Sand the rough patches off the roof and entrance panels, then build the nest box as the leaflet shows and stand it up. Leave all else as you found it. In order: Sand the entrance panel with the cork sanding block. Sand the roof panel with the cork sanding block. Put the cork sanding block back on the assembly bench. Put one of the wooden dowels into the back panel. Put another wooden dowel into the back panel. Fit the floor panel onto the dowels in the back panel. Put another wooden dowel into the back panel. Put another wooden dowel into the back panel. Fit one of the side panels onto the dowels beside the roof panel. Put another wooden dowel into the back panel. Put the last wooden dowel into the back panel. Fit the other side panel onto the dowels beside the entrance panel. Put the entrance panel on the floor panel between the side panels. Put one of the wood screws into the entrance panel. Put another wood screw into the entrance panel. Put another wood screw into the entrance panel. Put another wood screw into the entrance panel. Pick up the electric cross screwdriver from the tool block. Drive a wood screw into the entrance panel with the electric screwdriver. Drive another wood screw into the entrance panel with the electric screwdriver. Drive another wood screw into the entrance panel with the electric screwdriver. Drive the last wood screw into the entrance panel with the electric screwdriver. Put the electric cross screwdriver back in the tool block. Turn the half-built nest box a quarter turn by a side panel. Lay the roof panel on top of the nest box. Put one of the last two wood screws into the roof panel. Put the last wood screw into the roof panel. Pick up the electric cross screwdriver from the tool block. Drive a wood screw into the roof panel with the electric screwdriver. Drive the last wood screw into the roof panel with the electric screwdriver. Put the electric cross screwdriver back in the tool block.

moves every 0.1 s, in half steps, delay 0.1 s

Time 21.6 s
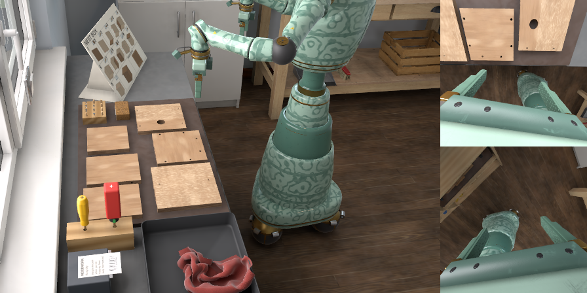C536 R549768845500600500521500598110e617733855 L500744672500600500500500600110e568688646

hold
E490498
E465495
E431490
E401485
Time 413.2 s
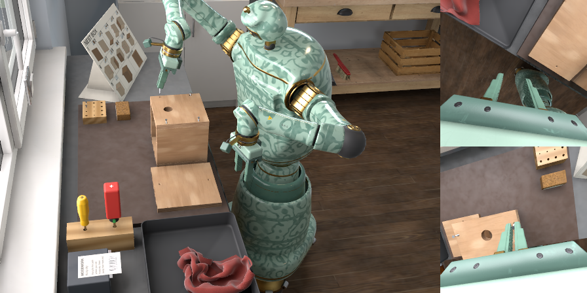C536 R466739662473596494478500598006e474675737 L538755565500600500450500587044e609708552

hold
R502500501
R500508500
R497514501502498501500
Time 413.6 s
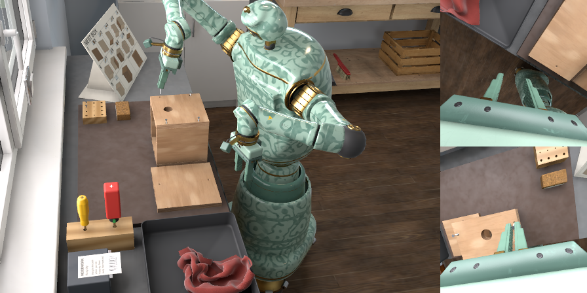C536 R466739662473596494478500598006e474675737 L538755566500600500450500587044e609708552

hold
R499502502
R502500501
hold
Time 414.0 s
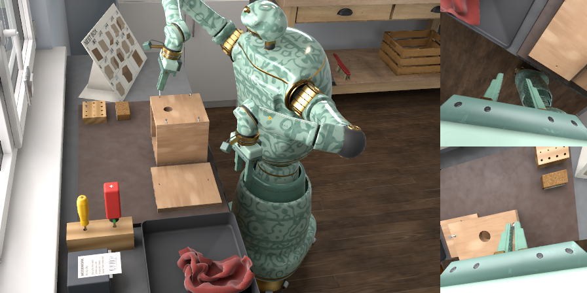C536 R466741662473596494477499597006e473676737 L539755566500600500450500587044e609708552

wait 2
R500500500
R500504500
R498506499
R498506499
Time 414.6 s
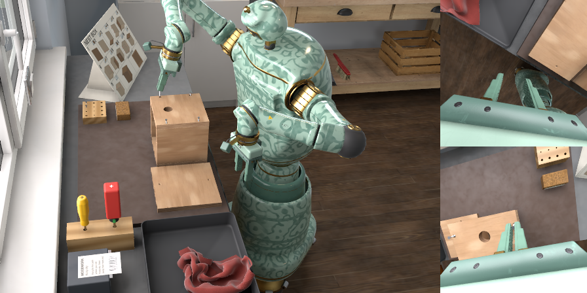C536 R465742662473596494477499597006e473676737 L539755566500600500450500587044e609708552

R500508500
R502510501
R501510503
hold
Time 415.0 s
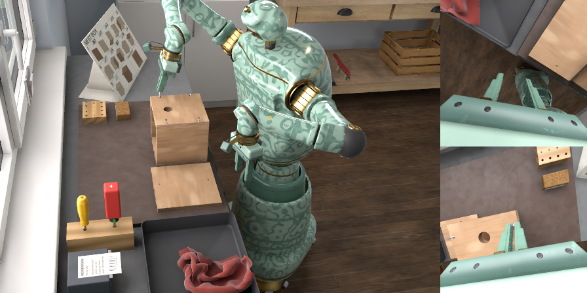C536 R465742662472596494477500597006e472677736 L539755566500600500450500587044e609708552

R499510502
hold
hold
R499502502
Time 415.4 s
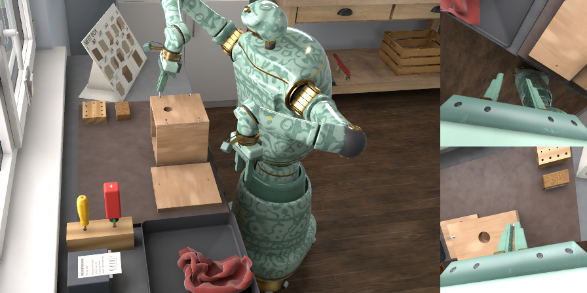C536 R465742662472596494477500597006e472677737 L539755566500600500450500587044e609708552

R499494502
R500492500
R502492501
hold
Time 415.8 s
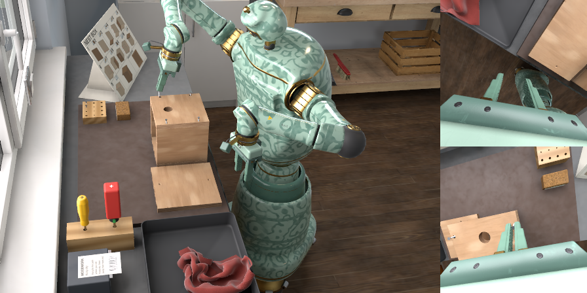C536 R465741662473596494477499597006e473676737 L539755566500600500450500587044e609708552

hold
R502502501
R503502502
R503504502
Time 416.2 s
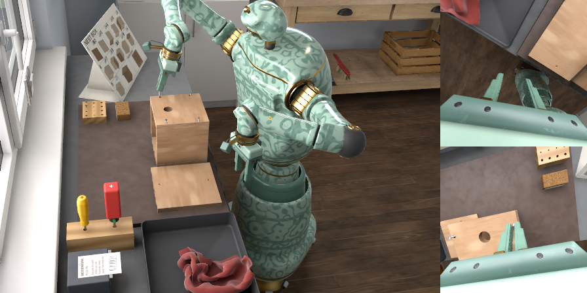C536 R465742662473596494477499597006e473676737 L539755566500600500450500587044e609708552

R502506501
R502508501
R502508501
hold
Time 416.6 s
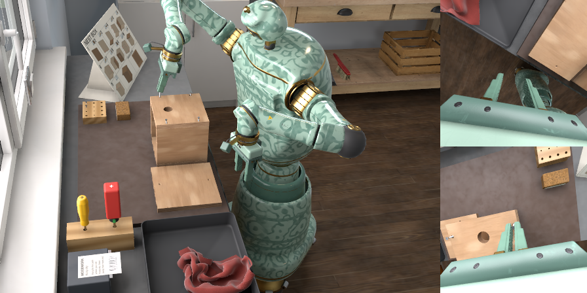C536 R466743662473596494477499597006e472677736 L538755566500600500450500587044e609708552

hold
R500500500
hold
R500502500
R500508500
R500516500500502500514
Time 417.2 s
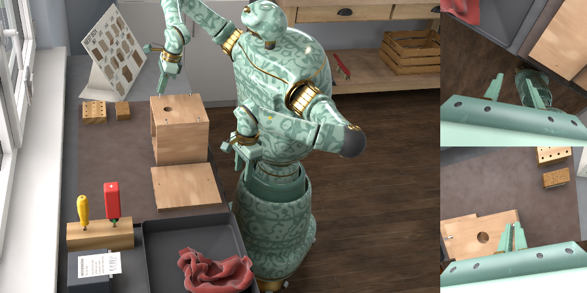C536 R466744662473596494477499597006e472677736 L539755566500600500450500587044e609708552

R502512501
R502504501500500500500
hold
hold
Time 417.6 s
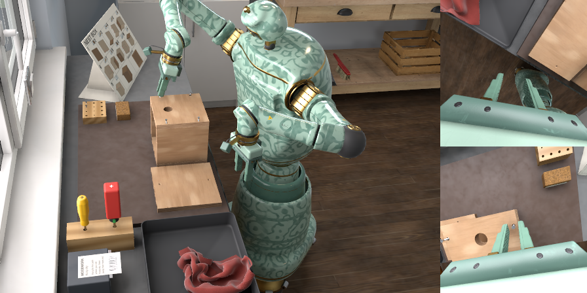C536 R466746662473596495478499597020e471678736 L539755566500600500450500587044e609708552

hold
hold
R502494501 L502494501
R502484501e506482501 L502484501e502492501
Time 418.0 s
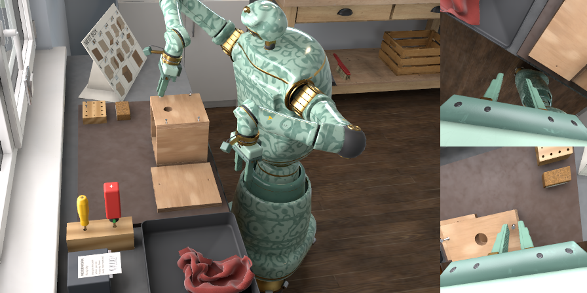C536 R466746662473596495478499598020e471678736 L539755566500600500450500587044e609708552

R502470501499500502500e512466503 L502470501499500502500e502480501
R503456502e517454503 L503456502e502466504
R504448505e519452504 L505448503e501460505
R501444503e519450504 L502444501e500458504
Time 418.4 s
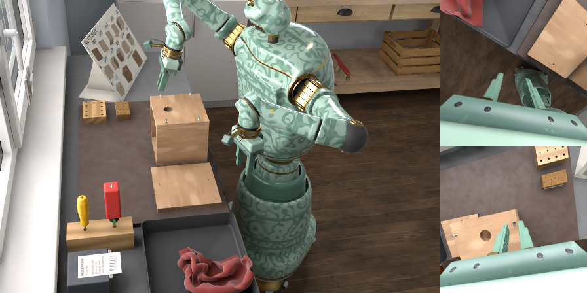C536 R466737662472596494478500598020e475669737 L539746566499600500450500587044e610702552

R500452500e515454502 L500452500e500458504
R500456500e513458501 L500458500e500458504
R500460500e511462502 L500460500e501462505
R502460501e511462502 L501458503e501462505
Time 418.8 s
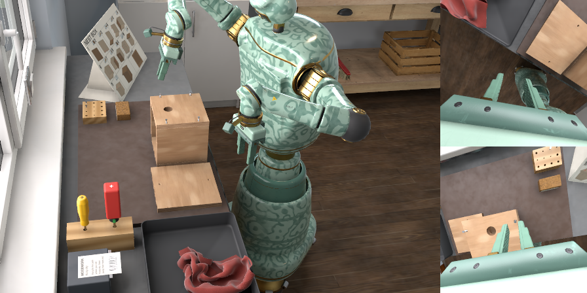C536 R466727662472596494478499598020e478660737 L539737566499600500450500587044e610693553

R502462501e509462501 L499460502e501462505
R500460500e509460501 L500462500e501460505
R500458500e509458501 L500458500e501458505
R500456500e509458501 L502456501e501458505
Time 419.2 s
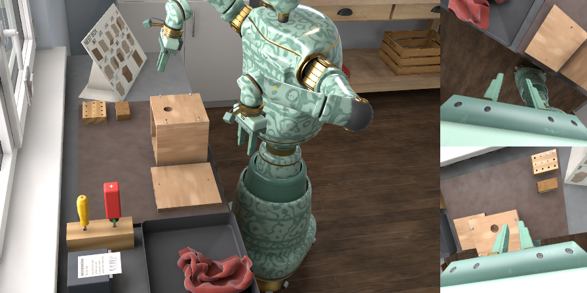C536 R466720662472596494478499598020e479654737 L539730566499600500450500587044e610687554

R500456500e509458501 L500456500e500458504
R500458500e509460501 L500458500e500460504
R500462500e507462500 L500462500e498462503
R500472500e503466499 L500472500e500466504
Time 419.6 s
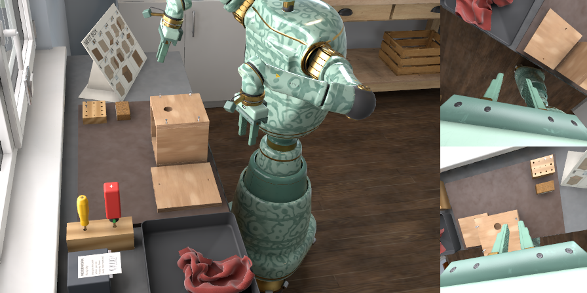C536 R466711662472596494478499598020e481645737 L539721566499600500450500587044e610678555

R497484501e501478498 L500484500501500498500
R497496501 L500496500
hold
hold
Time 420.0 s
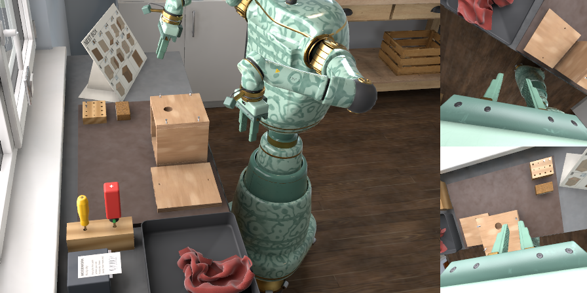C536 R465709662472596494478499597020e482640736 L539718566500600500450500587044e609674556

hold
R503496502
B500501498
B501504489
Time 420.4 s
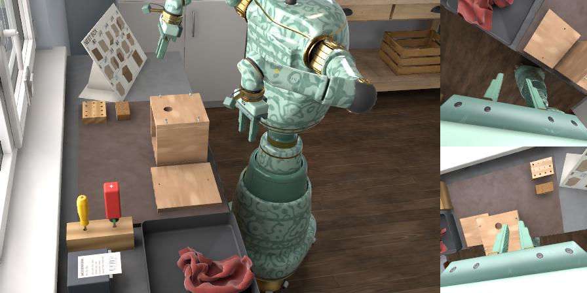C536 R466709662472596494478499598020e482640737 L538718566500600500450500587044e609674556

B503510477
B505515464
B506519452
B508523442
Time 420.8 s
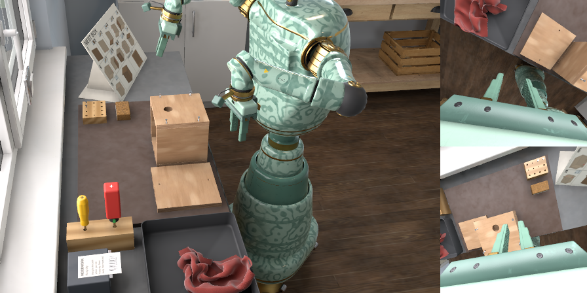C536 R464709668472596497488499599020e488640741 L528718565500600500459500591044e597674548

B509527433
B510530427
B511532423
B511532421
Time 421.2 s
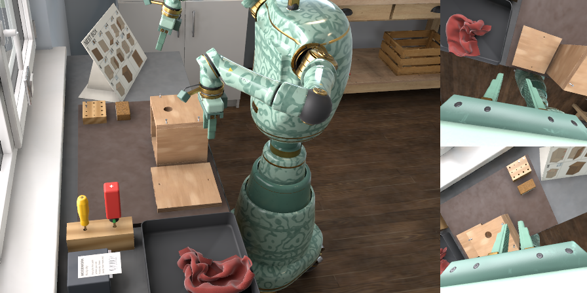C536 R464709680472596502505500600020e498640746 L508718567500600500476500597044e577674539

B511532421
B511531423
B510529429
B509526435
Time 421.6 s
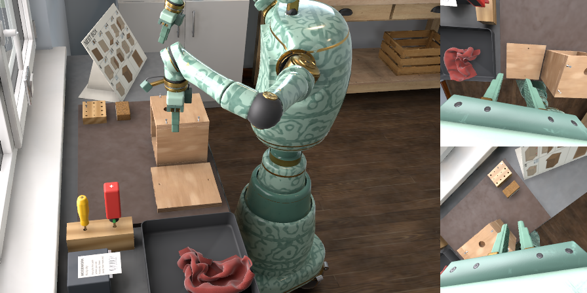C536 R467709695473596509530499595020e518640751 L481718575501600500501500600044e537674531

B508523444
B506519454
B504514466
B502508479
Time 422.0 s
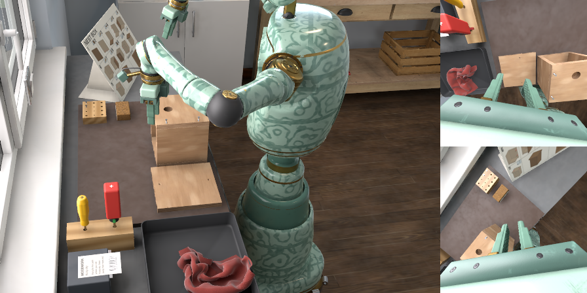C536 R469709703475596512542499591020e527640752 L468718582501600500514500599044e520674531

hold
hold
hold
hold
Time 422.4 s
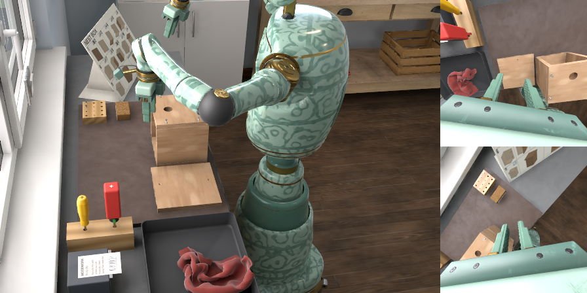C536 R470709705475596513545499590020e530640752 L466718584500600500516500599044e514674531

R503496504 L499498494500500500526
R512486525497496496500 L490490471500494500500
R524480551497490492500 L477484443500488500500
R536506576496486488500 L467506416500482500500
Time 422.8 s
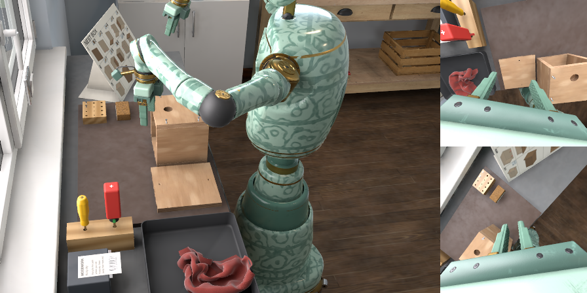C536 R473706710477597511541500591020e534641757 L463716577501600500512500599070e516674530

R542540591496484486500 L461534401500480500500
R543560601496484484500 L456552391500478500500
R545562600495484482500 L456554391498478500500
R547562600495482482500 L458554391498478502500
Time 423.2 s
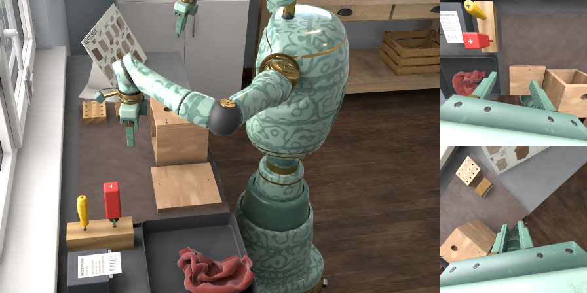C536 R482716729487599505531500595020e544653774 L454725556501600501497499600070e519679527

R548564602497482482500 L458552391498478502500
R546562602498482484500 L456552391498478502500
R543558597498484484500 L458550397498480502500
R530538562499490490500 L474532435498488502500
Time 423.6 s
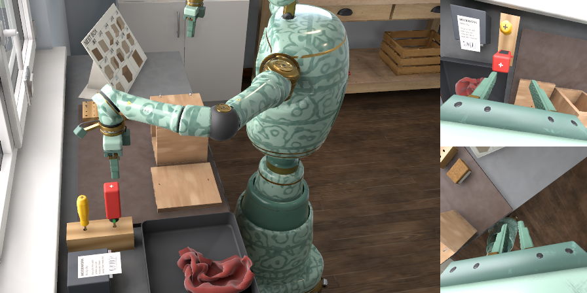C536 R492729749498600500518500598020e556666785 L445736534501600501481499598070e517683529

R512514525 L490512475
hold
hold
R500500500
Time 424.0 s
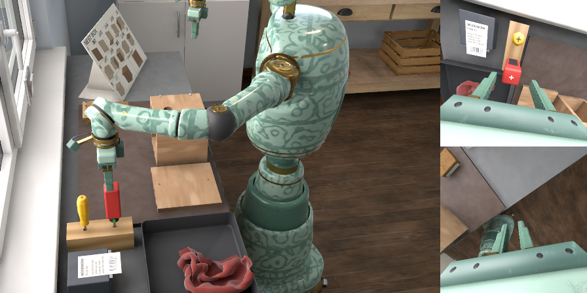C536 R493731752499600500516500599020e558668786 L443738531500600500479500598070e516683529

L500498500
hold
R502500502
hold
hold
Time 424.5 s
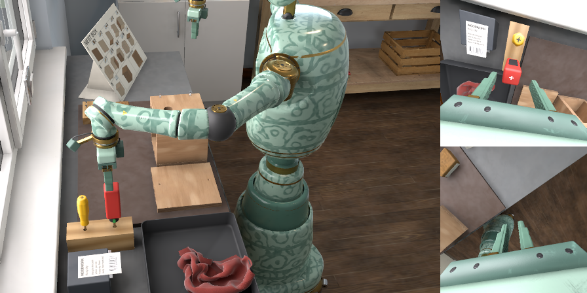C536 R493731752499600500516500599020e558668786 L443738531500600500480500598070e516683529

hold
L506544497500498500500
L509590495
L507612495
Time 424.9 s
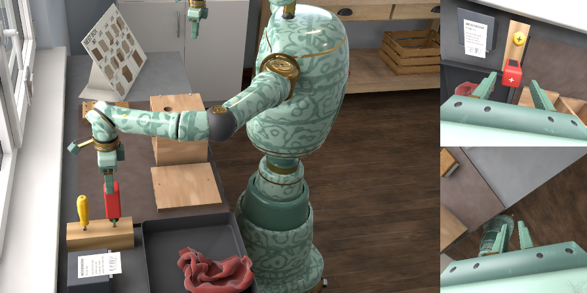C536 R494731753499600500516500599020e558668786 L444744530500600500479500598070e516684529

L502604498e491526505
L502576500e491518505
L500544500e495510505
L502518500
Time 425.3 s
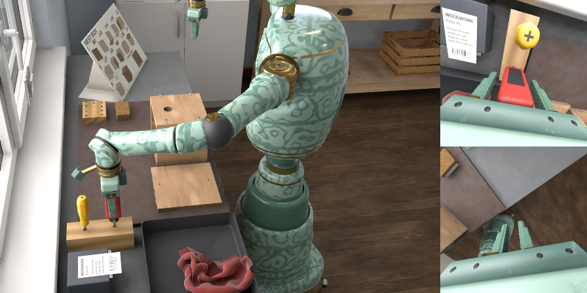C536 R493731753499600500516500599020e558668786 L444763530500600500479500598070e515691530

hold
hold
L500502500500500500460
L500502500500500500460
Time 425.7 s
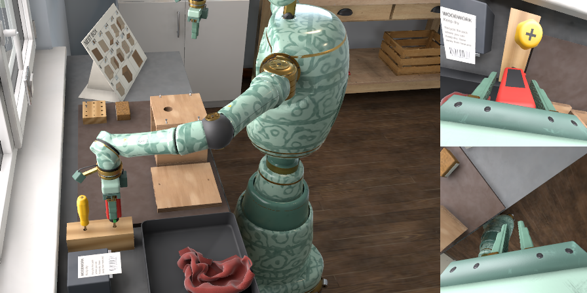C536 R494731753499600500516500599020e558668786 L445764530500600500479500598064e515690530

L500502500500500500460
L500502502502500500490
L500502502502500500490
L502502502502500500490
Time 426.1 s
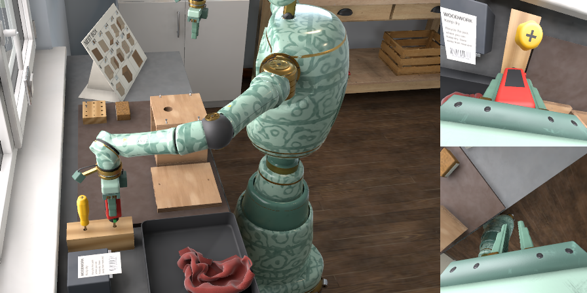C536 R494731752499600500516500599020e558668786 L444764530500600500479500598045e515690530

hold
hold
hold
hold
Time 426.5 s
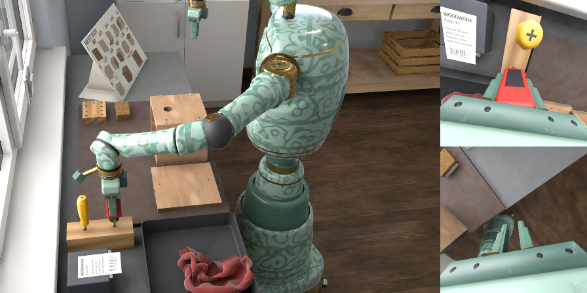C536 R494731752499600500516500599020e558668786 L445764530500600499479501598045e515690530

hold
hold
hold
hold
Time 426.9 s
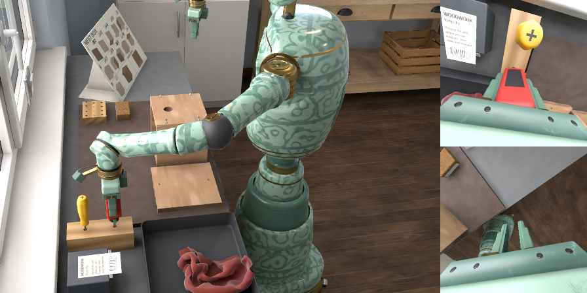C536 R494731752499600500516500599020e558668786 L445764530500600499479501598045e515690530

hold
hold
hold
hold
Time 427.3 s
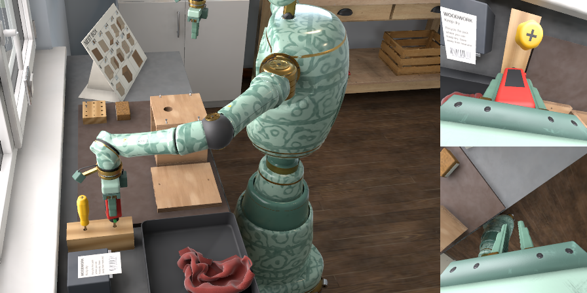C536 R494731752499600500516500599020e558668786 L445764530500600499479500598045e515690530

hold
hold
hold
hold
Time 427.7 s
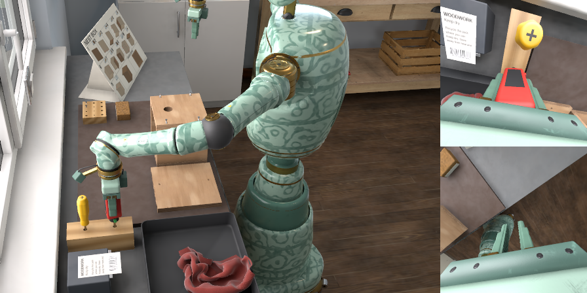C536 R494731753499600500516500599020e558668786 L445764530500600499479501598045e515690530

hold
hold
hold
hold
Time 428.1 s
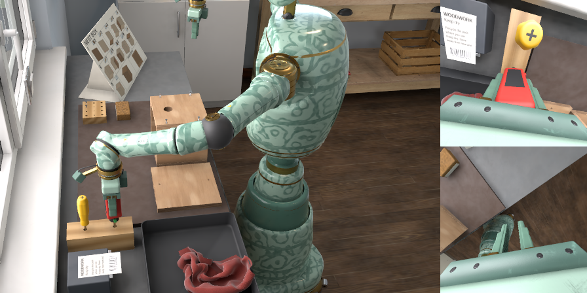C536 R494731753499600500516500599020e558668786 L445764530500600499479501598045e515690530

hold
hold
hold
hold
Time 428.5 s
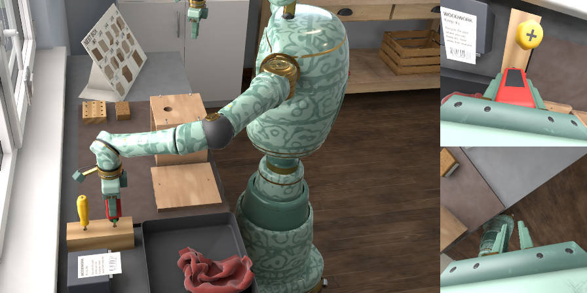C536 R494731752499600500516500599020e558668786 L445764530500600499479501598045e515690530

hold
hold
hold
hold
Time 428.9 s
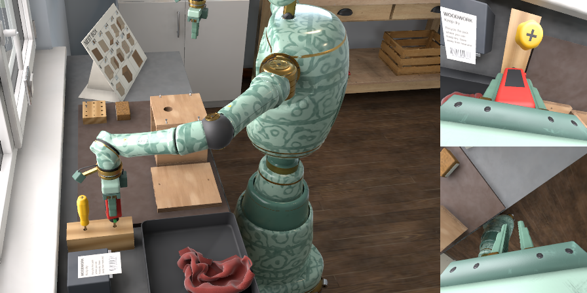C536 R494731752499600500516500599020e558668786 L445764530500600499479501598045e515690530

hold
hold
hold
hold
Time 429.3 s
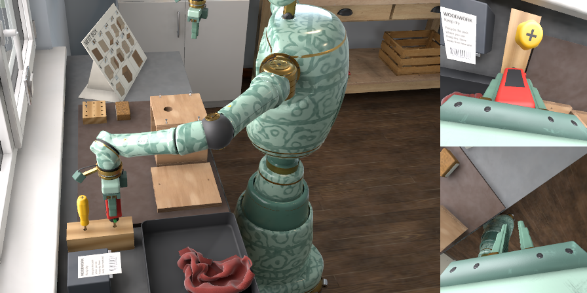C536 R494731752499600500516500599020e558668786 L445764530500600499479501598045e515690530

hold
hold
hold
hold
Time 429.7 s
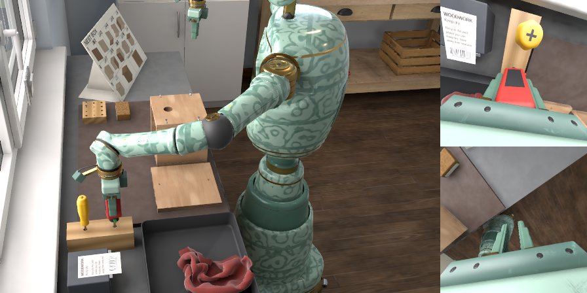C536 R494731752499600500516500599020e558668786 L445764530500600499479501598045e515690530

hold
hold
hold
hold
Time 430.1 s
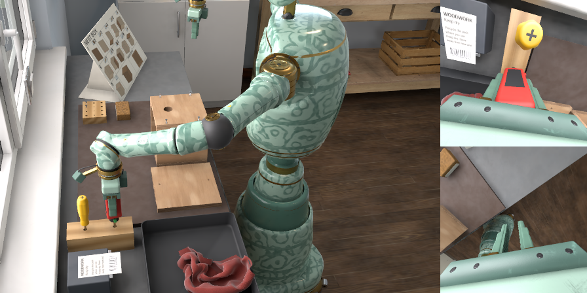C536 R494731752499600500516500599020e558668786 L445764530500600499479501598045e515690530

hold
hold
hold
hold
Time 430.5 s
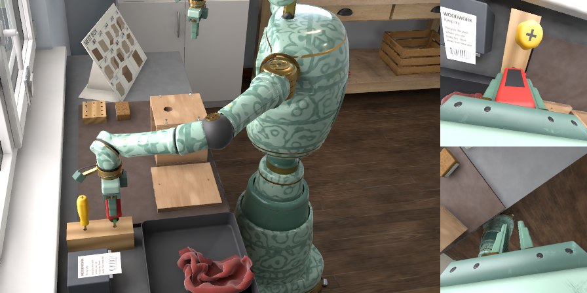C536 R494731752499600500516500599020e558668786 L445764530500600499479501598045e515690530

hold
hold
hold
hold
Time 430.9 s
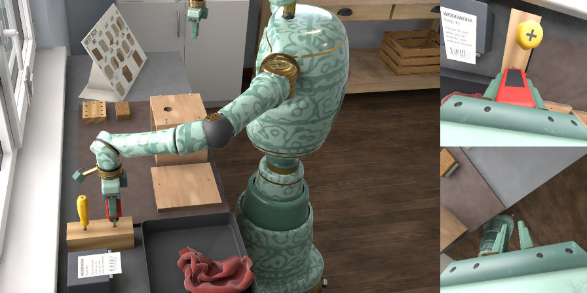C536 R494731752499600500516500599020e558668786 L445764530500600499479501598045e515690530

hold
hold
hold
hold
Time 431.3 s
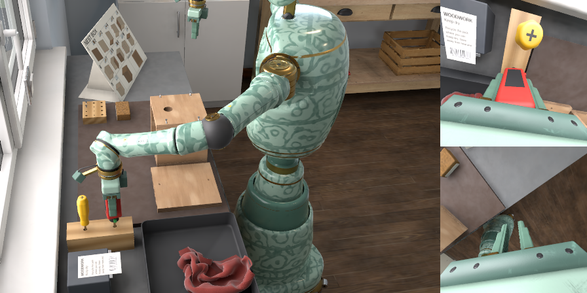C536 R494731753499600500516500599020e558668786 L445764530500600499479501598045e515690530

hold
hold
hold
hold
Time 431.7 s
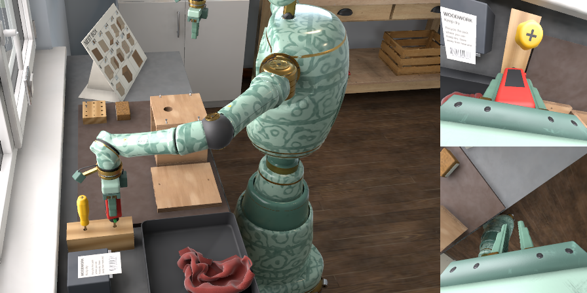C536 R494731752499600500516500599020e558668786 L445764530500600499479501598045e515690530

hold
hold
hold
hold
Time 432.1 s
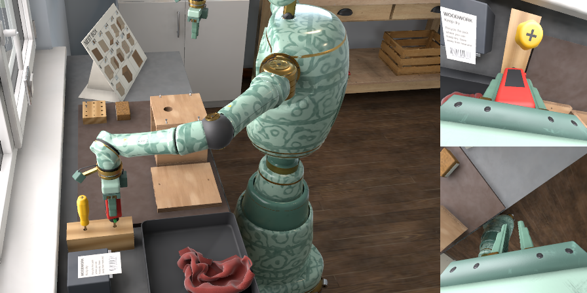C536 R494731752499600500516500599020e558668786 L445764530500600499479501598045e515690530

hold
hold
hold
hold
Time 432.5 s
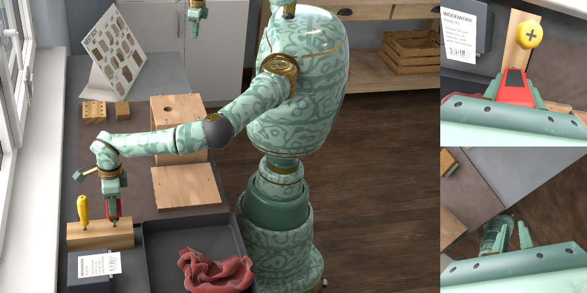C536 R494731752499600500516500599020e558668786 L445764530500600499479501598045e515690530

hold
hold
hold
L500500502502500500511
